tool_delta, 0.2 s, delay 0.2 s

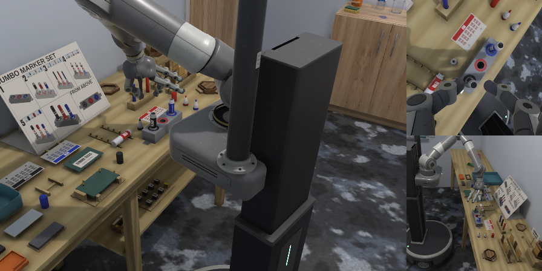R -175 728 1383, 16 93 34, 98 -19 8, 33, tips 0 -29 176, 30 124 157, 0 27 178, -30 124 157. Camera 1717, 2 55 84, 100 -4 0

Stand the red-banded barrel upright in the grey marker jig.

R491465497492472520501t500500500i500500500m500500500r500500500
